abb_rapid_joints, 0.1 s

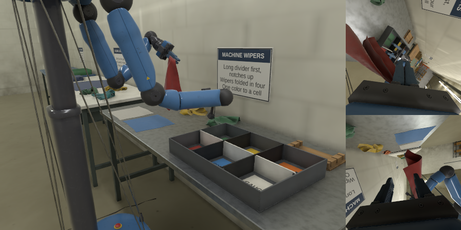R joints 15 11 77 79 -103 -95, 495 -108 220, 4 98 -18, -100 4 0, 55. L joints 1 13 126 55 -106 -116, 489 50 403, 25 -78 -57, 41 -44 80, 6. Torso joints 816. Base. Camera -264 -1117 512, 50 82 -29, 85 -53 -5
T_ROB_R: MoveAbsJ [15.3,11.0,76.8,78.6,-102.6,-94.8], vmax, fine, tool0;
T_ROB_R: g_MoveTo 54.5;
T_ROB_L: MoveAbsJ [1.5,12.7,126.3,55.3,-105.9,-116.0], vmax, fine, tool0;
T_ROB_L: g_MoveTo 6.5;
Set_torso [815.6];
Set_base [0.0,0.0,0.0];

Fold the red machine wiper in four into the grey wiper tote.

T_ROB_R: MoveAbsJ [15.1,12.5,75.1,78.4,-104.3,-95.4], vmax, fine, tool0;
T_ROB_L: MoveAbsJ [1.6,13.3,125.1,57.8,-107.4,-122.1], vmax, fine, tool0;
T_ROB_L: g_MoveTo 0.0;
